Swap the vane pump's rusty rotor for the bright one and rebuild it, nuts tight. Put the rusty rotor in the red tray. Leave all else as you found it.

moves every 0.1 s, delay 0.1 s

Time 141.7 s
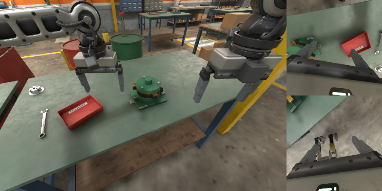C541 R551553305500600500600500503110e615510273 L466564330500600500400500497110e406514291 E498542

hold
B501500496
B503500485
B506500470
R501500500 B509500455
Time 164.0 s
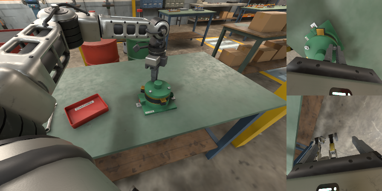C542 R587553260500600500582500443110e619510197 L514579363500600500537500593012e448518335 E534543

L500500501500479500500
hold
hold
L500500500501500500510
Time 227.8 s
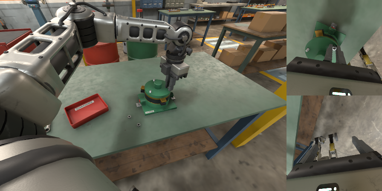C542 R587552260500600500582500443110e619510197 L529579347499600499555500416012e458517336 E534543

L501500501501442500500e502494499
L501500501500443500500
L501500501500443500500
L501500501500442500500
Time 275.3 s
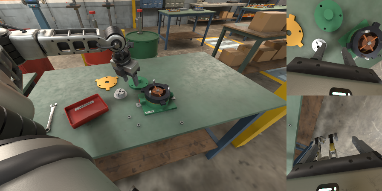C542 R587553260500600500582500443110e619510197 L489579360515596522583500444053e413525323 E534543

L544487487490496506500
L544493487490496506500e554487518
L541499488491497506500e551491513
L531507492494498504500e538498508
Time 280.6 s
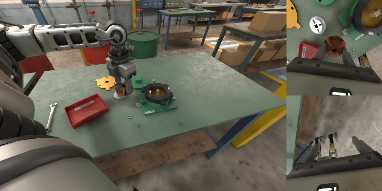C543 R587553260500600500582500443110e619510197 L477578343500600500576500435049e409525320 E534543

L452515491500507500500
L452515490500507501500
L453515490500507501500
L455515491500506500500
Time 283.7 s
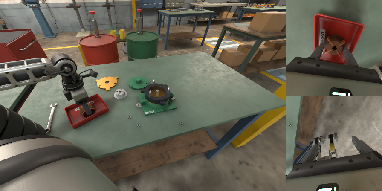C542 R587553260500600500582500443110e619510197 L436598336500600500561500420062e385535285 E534543

L503485499500481500500e501505501
L504495500500467500500
L506500500500457500500
L507500499500451500460
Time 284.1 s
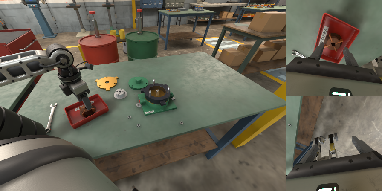C542 R587553260500600500582500443110e619510197 L437591335500600500580500440062e385536285 E534543

L507500499500448500460e502502505
L507501499500448500473e502504505
L507501499500448500500
L507501499500447500500
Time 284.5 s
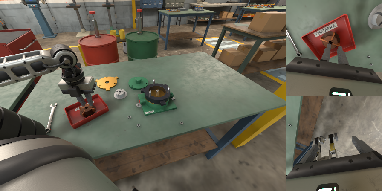C542 R587553260500600500582500443110e619510197 L440592335500600501599500513022e385536287 E534543

L508502499500447500500
L508503499500448500500e502502506
L507502499500450499500
L506502499500455499500
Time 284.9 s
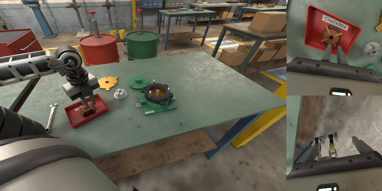C542 R587553260500600500582500443110e619510197 L443592334499600500560500580019e386536290 E534543

L504505499500469500500
L502507500500483500500
L501505500500492500500
hold
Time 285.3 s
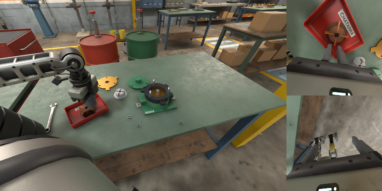C542 R587553260500600500582500443110e619510197 L445594334500600500516500599019e387535291 E534543

hold
L500506500
L500512500499501500500
L500514500
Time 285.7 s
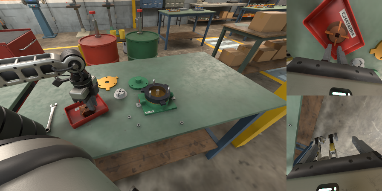C542 R587553260500600500582500443110e619510197 L445596334500600500513500599019e387535292 E534543

L500512500
L500507500
hold
hold
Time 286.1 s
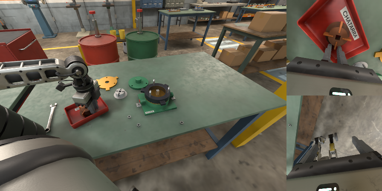C542 R587553260500600500582500443110e619510197 L445601334500600499514501599019e388534293 E534543

hold
L500500500500500500482
hold
hold
hold
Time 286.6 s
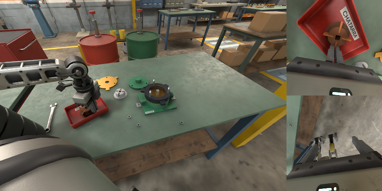C542 R587553260500600500582500443110e619510197 L445601334500600499514501599004e388534293 E534543

L500497500
L501491500
L501484500
L500480500
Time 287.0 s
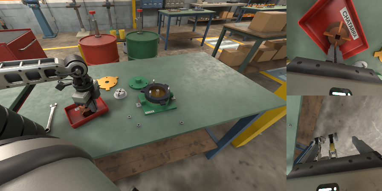C542 R587553260500600500582500443110e619510197 L445599334500600500514501599004e387534293 E534543

L503483503
L509488508
L517494515
L525498522
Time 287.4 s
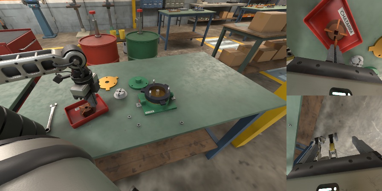C542 R587553260500600500582500443110e619510197 L447592336500600499514501599004e388534295 E534543

L532500527
L535500530
L536501531
L537503530e535488533
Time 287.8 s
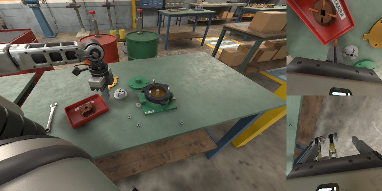C542 R587553260500600500582500443110e619510197 L460591347499600499514501599004e399529311 E534543

L534504528
L529503526
L522505518
L513507510
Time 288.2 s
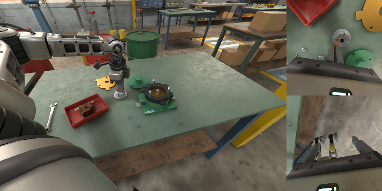C542 R587552260500600500582500443110e619510197 L475592359499600499514501599004e414525324 E534543

L505506505
L501503502
hold
hold
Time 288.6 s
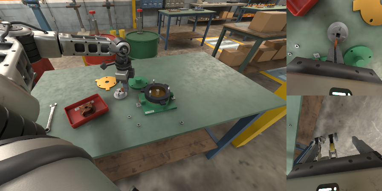C542 R587552260500600500582500443110e619510197 L479595362500600499514501599004e418525327 E534543

L500501500
L500503501501500499500
L501505502
L501505502
L500505501
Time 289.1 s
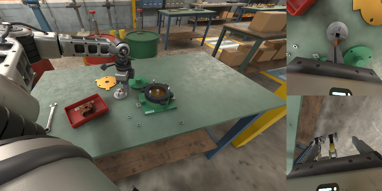C542 R587552260500600500582500443110e619510197 L479596363500600500514500599004e418526327 E534543

L500506500
L500506500
L500506500
L500506500
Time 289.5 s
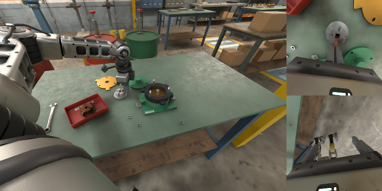C542 R587552260500600500582500443110e619510197 L479598363500600500514500599004e419526327 E534543

L500505500
L499505500
L499505500
hold
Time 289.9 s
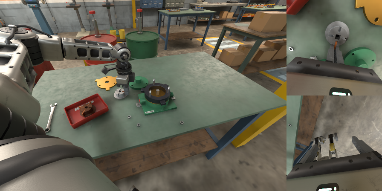C542 R587552260500600500582500443110e619510197 L479601363500600500514500599004e419527327 E534543

L500501500
hold
hold
L500501500500500500511
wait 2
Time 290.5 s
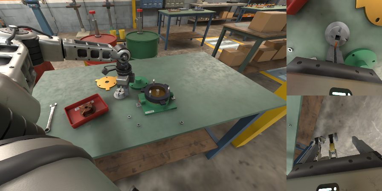C542 R587552260500600500582500443110e619510197 L479601363500600500514500599011e419527327 E534543

hold
L500498500
L500491500
L499484500500501500500
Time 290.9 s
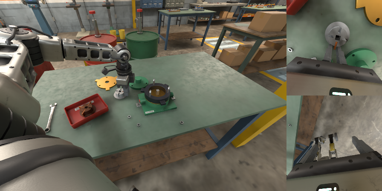C542 R587552260500600500582500443110e619510197 L479601363500600500514500599015e419527327 E534543

L497482497500504500500
L492483493500508500510
L482490485500518500500
L472497477500529500500
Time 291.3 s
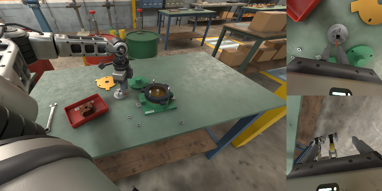C542 R587552260500600500582500443110e619510197 L476594361500600501524499597025e416526325 E534543

L464500470500536500500
L460500467500540501493
L459499466500542501500
L460499466500542500500
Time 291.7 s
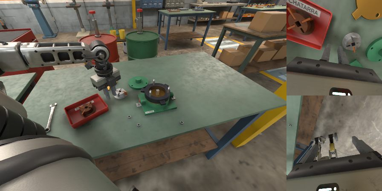C542 R587552260500600500582500443110e619510197 L460593348500600501572499569018e400529313 E534543

L460500466500541500500e471515450
L460500467500541501500e475515448
L464500469499538501500e481513450
L469501474499532501500e487510456
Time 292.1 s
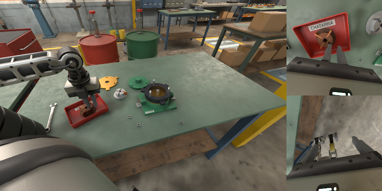C542 R587552260500600500582500443110e619510197 L442593333501600501599499514018e387535290 E534543

L480504483500521500500
L489506491500511501500
L496504497500505501500
hold
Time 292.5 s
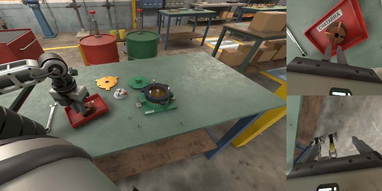C542 R587553260500600500582500443110e619510197 L435595326500600501599500487018e383538276 E534543

hold
L500501500
L500506500499500500500
L500511500
L499513500
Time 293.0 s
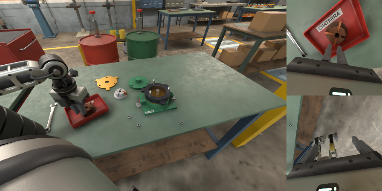C542 R587552260500600500582500443110e619510197 L435596326500600500599500486018e383538276 E534543

L500511500
L500507499
hold
L500500500
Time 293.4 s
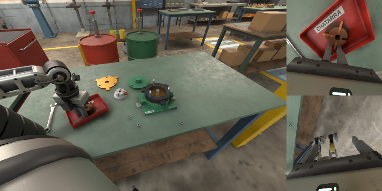C542 R587552260500600500582500443110e619510197 L434600326500600500599500486018e383537277 E534543

hold
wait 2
L500500500500500500482
hold
hold
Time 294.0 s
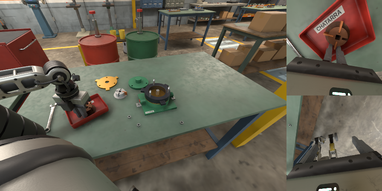C542 R587552260500600500582500443110e619510197 L434601326500600500599500486004e383537277 E534543

hold
L500497500
L500490500
L500484500
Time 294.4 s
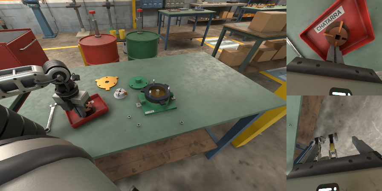C542 R587552260500600500582500443110e619510197 L434599326500600500599500486004e383537277 E534543

L501481500
L504483503e501503505
L509488508
L517494516
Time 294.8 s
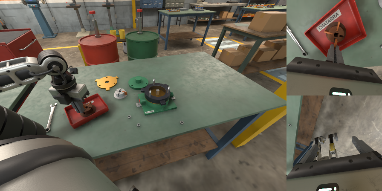C542 R587552260500600500582500443110e619510197 L436592327500600500599500486004e383537277 E534543

L526498523
L532500528
L535500530
L536500531
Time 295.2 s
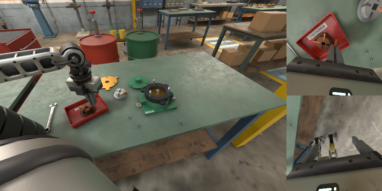C542 R587552260500600500582500443110e619510197 L448591337500600499599500486004e388534293 E534543

L537499531
L535501529
L530504526
L523507520e522493521
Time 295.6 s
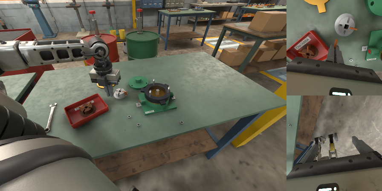C542 R587552260500600500582500443110e619510197 L463591350500600499599500486004e400529312 E534543

L513509512e514495512
L505508505e506498505
L501504501
hold
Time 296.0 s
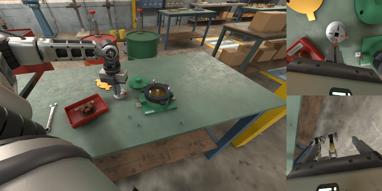C542 R587553260500600500582500443110e619510197 L469595355500600500599500486004e407527319 E534543

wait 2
L499502500
L499504500
L499506500
L500506500
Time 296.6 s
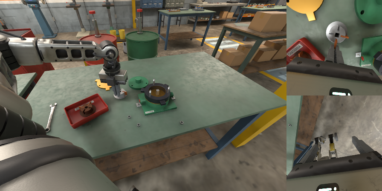C542 R587552260500600500582500443110e619510197 L468596355500600500599500486004e407527319 E534543

L500506499
L500506500
L500505500
L500505500
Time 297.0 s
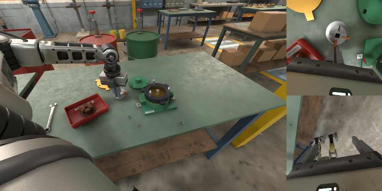C542 R587552260500600500582500443110e619510197 L468598355500600500599500486004e407528319 E534543

L500506500
L500506500
L500505501
L500503501
